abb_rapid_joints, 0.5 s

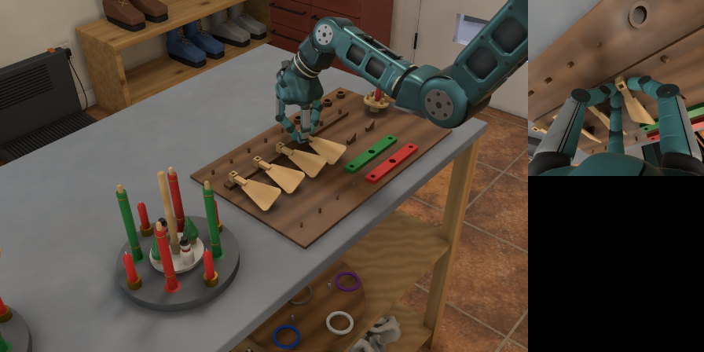R joints -11 23 81 21 -70 146, 551 133 37, 0 0 -100, -72 -69 0, 14, tips 0 -8 153, 25 14 152, -7 4 153. Torso joints 724. Base. Camera -298 685 690, 70 -38 -60, -51 -86 -5
MoveAbsJ [-11.4,23.0,81.1,21.3,-70.1,146.5], vmax, fine, tool0;
g_MoveTo 13.6;
Set_thumb [0.0,-8.3,152.7];
Set_index [24.7,14.3,152.3];
Set_middle [-7.4,4.3,152.9];
Set_torso [724.5];
Set_base [0.0,0.0,0.0];

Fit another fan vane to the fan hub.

MoveAbsJ [-11.3,22.9,81.2,20.6,-69.7,147.7], vmax, fine, tool0;
g_MoveTo 0.0;
Set_thumb [0.0,-3.9,152.5];
Set_index [20.5,12.4,151.5];
Set_middle [-3.7,2.5,151.9];
